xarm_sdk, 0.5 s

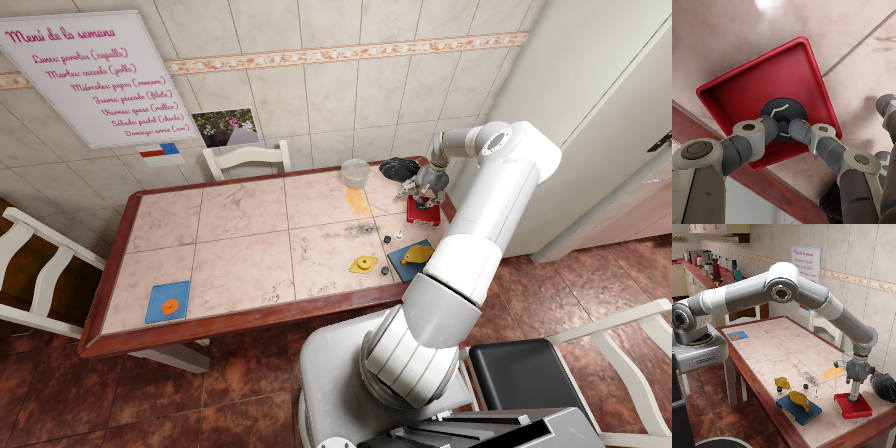R 595 -391 67, 0 0 -100, 80 60 0, 9, tips 0 -18 175, 30 95 176, 0 14 178, -30 108 171. Base. Camera 10 137 902, 56 -15 -82, -27 -96 0
arm.set_servo_cartesian([595.3, -390.7, 67.4, -179.9, -0.2, 126.9])
arm.set_gripper_position(50)
arm.move_thumb(0.0, -18.1, 175.4)
arm.move_index(30.3, 94.6, 175.9)
arm.move_middle(0.0, 14.2, 177.7)
arm.move_ring(-30.3, 107.7, 170.5)
base.move(0.0, 0.0, 0.0)

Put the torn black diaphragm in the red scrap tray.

arm.set_servo_cartesian([595.3, -390.4, 41.3, -179.9, -0.1, 126.9])
arm.set_gripper_position(0)
arm.move_thumb(0.0, -11.2, 173.4)
arm.move_index(30.3, 94.8, 175.7)
arm.move_middle(0.0, 2.8, 173.1)
arm.move_ring(-30.3, 108.3, 170.0)
